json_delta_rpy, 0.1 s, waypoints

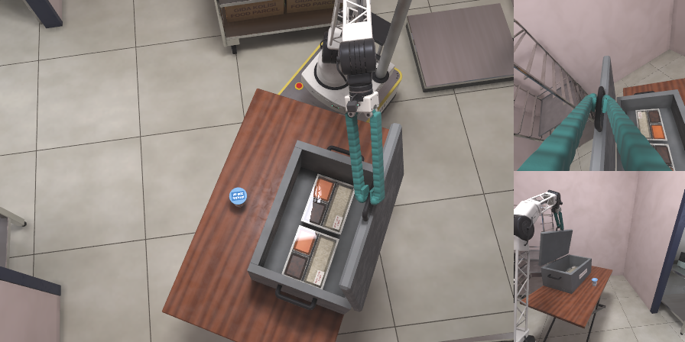R 799 556 1436, 50 55 -67, 26 -83 -48, 15. Camera 1313 634 2920, -24 -25 -94, -61 79 -5

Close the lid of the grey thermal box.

{"arm": {"position": {"x": 18.2, "y": -58.0, "z": -16.1}, "rotation": {"roll": 1.9, "pitch": 0.9, "yaw": -0.5}, "grip": 0.00}}
